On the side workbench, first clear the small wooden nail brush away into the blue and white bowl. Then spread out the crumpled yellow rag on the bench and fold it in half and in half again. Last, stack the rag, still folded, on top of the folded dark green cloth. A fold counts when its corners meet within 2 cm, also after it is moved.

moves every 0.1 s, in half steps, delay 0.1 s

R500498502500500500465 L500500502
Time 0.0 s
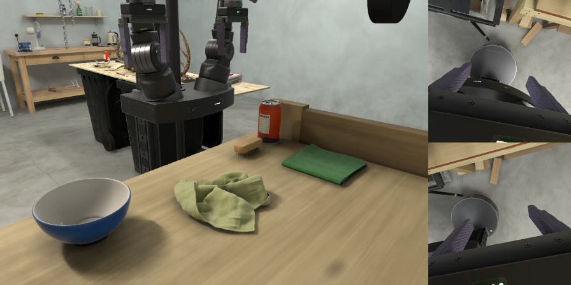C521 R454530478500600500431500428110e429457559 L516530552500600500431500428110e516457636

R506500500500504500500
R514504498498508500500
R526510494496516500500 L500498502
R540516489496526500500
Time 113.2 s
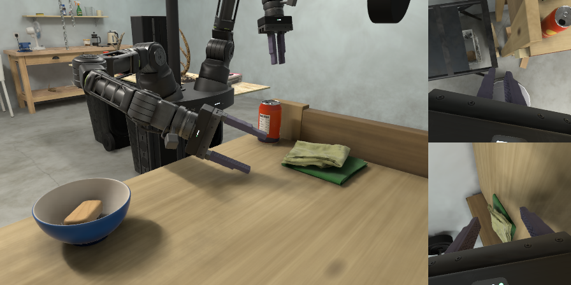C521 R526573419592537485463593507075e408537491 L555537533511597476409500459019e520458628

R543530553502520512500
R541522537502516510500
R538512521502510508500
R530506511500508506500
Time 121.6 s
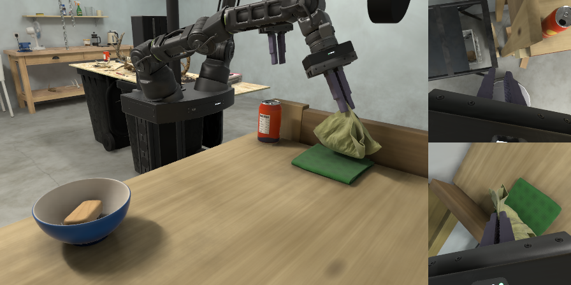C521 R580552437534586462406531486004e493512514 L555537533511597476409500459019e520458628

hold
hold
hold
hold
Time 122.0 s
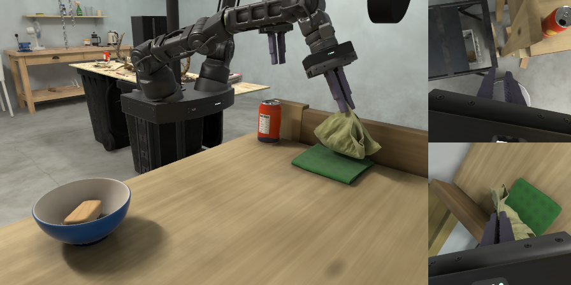C521 R580552437534586462406531486004e493513514 L555537533511597476409500459019e520458628

R488508500500500502500
R478518496502498502500
R466528495502494502500
R458534493504492502500
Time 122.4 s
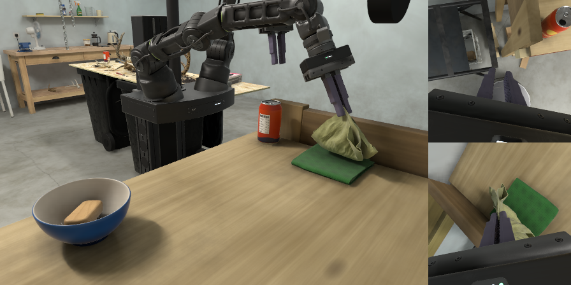C521 R578555436533587463406530486004e489509511 L555537533511597476409500459019e520458628

R458538493506492494500
R460538495508492486500
R460536495508490478500e407480456
R462534497510490472500e403492458
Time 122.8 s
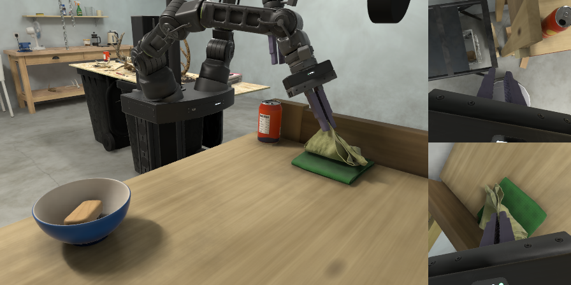C521 R569564434541586469409537481004e473501503 L555537533511597476409500459019e520458628

R466532497509492468500
R470530499507492466500
R472526498507494464500
R474526498507496464500
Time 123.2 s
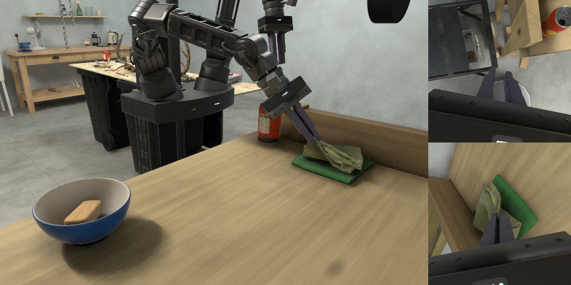C521 R561571432562575477422559479004e453500495 L555537533511597476409500459019e520458628

R476524498505498466500
R476522498503500466500
R478518498503504468500
R482514498503508470500
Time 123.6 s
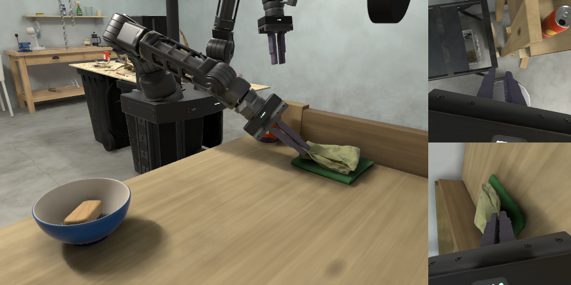C521 R556577431579557479439577482004e435510489 L555537533511597476409500459019e520458628

R488512500504508476500
R492508500502506484500
R496502502500502492500
hold
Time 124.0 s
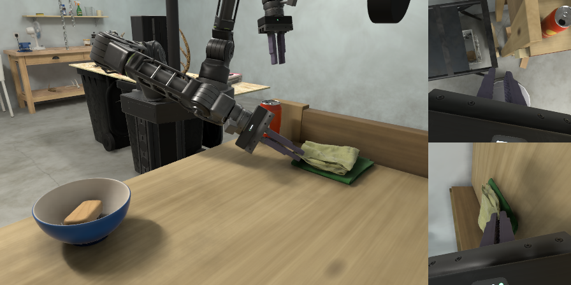C521 R553579431586545476451586486004e425522487 L555537533511597476409500459019e520458628

hold
hold
R496500500502500498500
R494500496
